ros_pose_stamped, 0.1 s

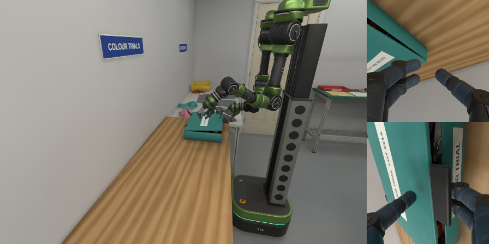R 369 76 966, 69 0 -72, -72 0 -69, 30, tips 0 -24 146, 12 23 147, -12 23 147. L 484 402 1101, 37 -37 -85, 71 71 0, 19, tips 0 19 146, 12 -18 147, -12 -18 147. Base. Camera 377 1436 1494, 20 -90 -38, -98 -21 0
right_pose: {position: {x: 0.3687, y: 0.0763, z: 0.9661}, orientation: {x: -0.657, y: 0.655, z: -0.263, w: 0.265}}
right_gripper: {position: 0.0304}
right_thumb: {thumb_x: 0.0000, thumb_y: -0.0242, thumb_z: 0.1456}
right_index: {index_x: 0.0115, index_y: 0.0234, index_z: 0.1470}
right_middle: {middle_x: -0.0115, middle_y: 0.0231, middle_z: 0.1468}
left_pose: {position: {x: 0.4839, y: 0.4021, z: 1.1011}, orientation: {x: 0.367, y: 0.889, z: -0.105, w: 0.253}}
left_gripper: {position: 0.0193}
left_thumb: {thumb_x: 0.0000, thumb_y: 0.0187, thumb_z: 0.1455}
left_index: {index_x: 0.0115, index_y: -0.0179, index_z: 0.1469}
left_middle: {middle_x: -0.0115, middle_y: -0.0175, middle_z: 0.1472}
base: {forward: 0.0000, left: 0.0000, turn_left: 0.000}

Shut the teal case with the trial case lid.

right_pose: {position: {x: 0.3678, y: 0.0763, z: 0.9643}, orientation: {x: -0.657, y: 0.655, z: -0.262, w: 0.264}}
right_gripper: {position: 0.0290}
right_thumb: {thumb_x: 0.0000, thumb_y: -0.0243, thumb_z: 0.1455}
right_index: {index_x: 0.0115, index_y: 0.0224, index_z: 0.1471}
right_middle: {middle_x: -0.0115, middle_y: 0.0213, middle_z: 0.1468}
left_gripper: {position: 0.0189}
left_thumb: {thumb_x: 0.0000, thumb_y: 0.0193, thumb_z: 0.1458}
left_index: {index_x: 0.0115, index_y: -0.0181, index_z: 0.1461}
left_middle: {middle_x: -0.0115, middle_y: -0.0179, middle_z: 0.1464}
base: {forward: 0.0000, left: -0.0001, turn_left: 0.000}
